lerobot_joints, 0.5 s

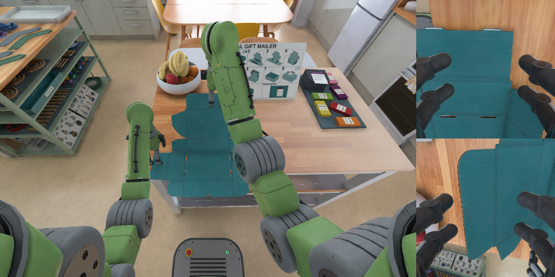R joints -20 23 66 38 117 143 -41, 632 -28 274, 30 0 -95, -95 -2 -30, 64, tips 18 -40 146, 18 40 146, -18 39 146, -18 -40 146. L joints 3 -12 60 66 61 -149 -122, 492 221 61, 0 0 -100, 100 0 0, 67, tips 19 41 147, 18 -43 147, -18 -43 147, -18 45 147. Torso joints 792. Base. Head 0 55. Camera 109 1 728, 57 0 -82, 0 -100 0
{"right_j1.pos": -19.7, "right_j2.pos": 23.4, "right_j3.pos": 66.0, "right_j4.pos": 38.0, "right_j5.pos": 117.5, "right_j6.pos": 143.1, "right_j7.pos": -40.6, "right_grip.pos": 50, "right_thumb_x.pos": 18.4, "right_thumb_y.pos": -39.9, "right_thumb_z.pos": 146.5, "right_index_x.pos": 18.4, "right_index_y.pos": 39.7, "right_index_z.pos": 146.1, "right_middle_x.pos": -18.4, "right_middle_y.pos": 39.3, "right_middle_z.pos": 146.2, "right_ring_x.pos": -18.4, "right_ring_y.pos": -40.0, "right_ring_z.pos": 146.3, "left_j1.pos": 3.2, "left_j2.pos": -12.2, "left_j3.pos": 59.7, "left_j4.pos": 65.8, "left_j5.pos": 60.7, "left_j6.pos": -148.7, "left_j7.pos": -122.4, "left_grip.pos": 53, "left_thumb_x.pos": 18.8, "left_thumb_y.pos": 40.6, "left_thumb_z.pos": 146.5, "left_index_x.pos": 18.4, "left_index_y.pos": -42.6, "left_index_z.pos": 146.7, "left_middle_x.pos": -18.4, "left_middle_y.pos": -42.7, "left_middle_z.pos": 146.7, "left_ring_x.pos": -18.4, "left_ring_y.pos": 44.8, "left_ring_z.pos": 146.6, "t1.pos": 792.5, "forward.pos": 0.0, "left.pos": 0.0, "turn_left.pos": 0.0, "pan.pos": 0.0, "tilt.pos": 54.9}

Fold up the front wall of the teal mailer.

{"right_j1.pos": -19.6, "right_j2.pos": 23.7, "right_j3.pos": 65.8, "right_j4.pos": 38.2, "right_j5.pos": 117.5, "right_j6.pos": 142.9, "right_j7.pos": -40.5, "right_grip.pos": 51, "right_thumb_x.pos": 18.4, "right_thumb_y.pos": -40.2, "right_thumb_z.pos": 146.5, "right_index_x.pos": 18.4, "right_index_y.pos": 39.9, "right_index_z.pos": 146.1, "right_middle_x.pos": -18.4, "right_middle_y.pos": 39.5, "right_middle_z.pos": 146.3, "right_ring_x.pos": -18.4, "right_ring_y.pos": -39.7, "right_ring_z.pos": 146.3, "left_j1.pos": 3.3, "left_j2.pos": -12.0, "left_j3.pos": 60.6, "left_j4.pos": 64.8, "left_j5.pos": 61.5, "left_j6.pos": -149.7, "left_j7.pos": -121.7, "left_grip.pos": 53, "left_thumb_x.pos": 18.8, "left_thumb_y.pos": 41.0, "left_thumb_z.pos": 146.5, "left_index_x.pos": 18.4, "left_index_y.pos": -41.2, "left_index_z.pos": 146.5, "left_middle_x.pos": -18.4, "left_middle_y.pos": -41.2, "left_middle_z.pos": 146.5, "left_ring_x.pos": -18.4, "left_ring_y.pos": 41.2, "left_ring_z.pos": 146.8, "t1.pos": 792.7, "forward.pos": -0.1, "left.pos": 0.0, "turn_left.pos": 0.0, "pan.pos": 0.1, "tilt.pos": 54.9}
